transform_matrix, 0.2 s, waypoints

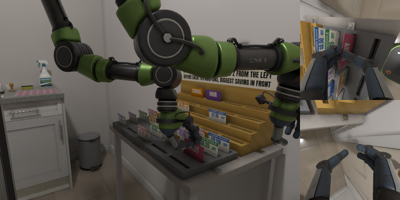R 634 -372 80, 53 14 -83, 85 -10 52, 20, tips 0 -12 146, 12 24 146, -12 24 146. L 427 -199 34, 53 -15 -83, -85 -9 -52, 0, tips 0 -10 135, 12 -21 147, -12 -21 147. Base. Camera 23 -637 305, 50 84 -20, 86 -51 -1
right matrix: 0.010 0.847 0.532 0.634 0.985 -0.101 0.143 -0.372 0.175 0.522 -0.835 0.080; gripper: 0.020; thumb: 0.000 -0.012 0.146; index: 0.012 0.024 0.146; middle: -0.012 0.024 0.146
left matrix: -0.002 -0.846 0.532 0.427 -0.985 -0.091 -0.148 -0.199 0.174 -0.525 -0.833 0.034; gripper: 0.000; thumb: 0.000 -0.010 0.135; index: 0.012 -0.021 0.147; middle: -0.012 -0.021 0.147
base: 0.000 0.000 0.000

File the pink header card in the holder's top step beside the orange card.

right matrix: 0.001 0.847 0.532 0.634 0.985 -0.093 0.147 -0.372 0.174 0.523 -0.834 0.081; index: 0.012 0.025 0.146; middle: -0.012 0.025 0.146
left matrix: -0.002 -0.846 0.533 0.427 -0.985 -0.091 -0.148 -0.199 0.174 -0.525 -0.833 0.042; thumb: 0.000 -0.009 0.134; index: 0.012 -0.014 0.145; middle: -0.012 -0.016 0.145
base: 0.001 0.000 0.000
